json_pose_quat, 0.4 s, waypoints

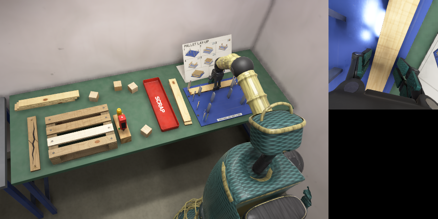R 897 -322 42, 0 -1 -100, 100 0 0, 68. Base. Camera -227 582 1568, 53 -24 -81, -32 -94 7
{"arm": {"position": [0.897, -0.322, 0.042], "rotation": [0.003, 0.706, 0.708, -0.005], "gripper": 0.068}, "base": [0.000, 0.000, 0.000]}

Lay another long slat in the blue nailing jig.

{"arm": {"position": [0.895, -0.318, 0.141]}}
